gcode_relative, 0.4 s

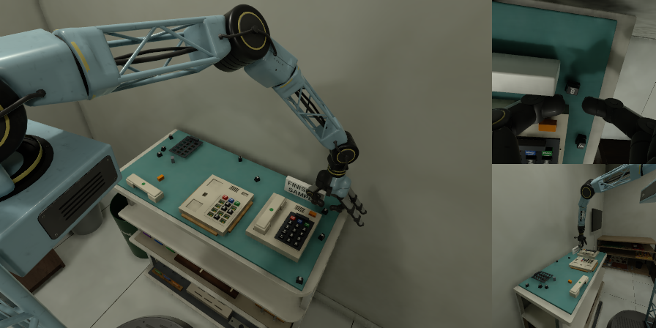R 667 -499 52, -1 -4 -100, -10 -99 4, 20, tips 0 -23 158, 30 123 159, 0 20 160, -30 125 157. Base. Camera -98 -452 896, 69 25 -68, 37 -93 3

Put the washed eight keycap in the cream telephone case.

G91 G1 X0.7 Y-0.4 Z0.1 A-0.1 B-0.3 C-0.1 S19.6
